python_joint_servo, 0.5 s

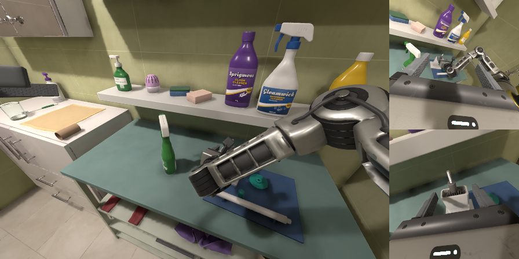R joints 98 6 -128 104 -144 103 -43, 519 -103 160, 83 -46 -32, -48 -88 1, 82. L joints 33 43 38 135 -70 90 25, 312 234 459, 56 -81 -16, -74 -58 35, 110. Torso joints 422. Base. Camera 129 5 514, 84 4 -55, 5 -100 0
right.servo_j([1.711, 0.102, -2.231, 1.807, -2.515, 1.795, -0.753])
right.gripper.move(0.082)
left.servo_j([0.571, 0.757, 0.663, 2.357, -1.219, 1.578, 0.439])
left.gripper.move(0.110)
torso.move(0.422)
base.move(0.000, 0.000, 0.000)

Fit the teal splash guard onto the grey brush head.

right.servo_j([1.744, 0.357, -2.182, 2.060, -2.402, 1.596, -0.859])
right.gripper.move(0.091)
left.servo_j([0.747, 0.728, 0.118, 2.260, -1.370, 1.535, 0.159])
